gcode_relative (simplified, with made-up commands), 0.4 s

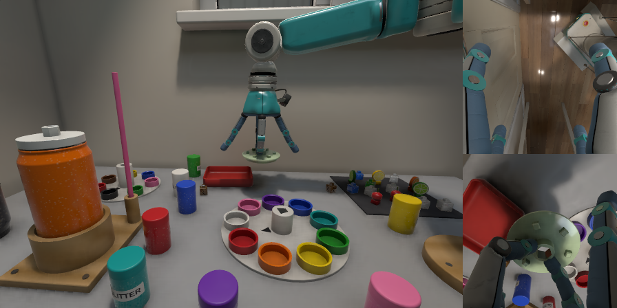R 450 -420 112, 1 0 -100, -69 72 -1, 15, tips 0 -12 121, 81 0 120, 0 16 122, -81 0 120. L 389 266 340, 0 0 -100, 0 -100 0, 126, tips 0 73 123, 73 0 123, 0 -73 123, -73 0 123. Base. Head -42 16. Camera 147 -62 232, 71 -64 -28, -67 -74 0

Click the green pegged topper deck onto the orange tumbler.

T1 G91 G1 X21.9 Y66.5 Z65.3 A-0.1 B-0.1 C-10.9 S0.3
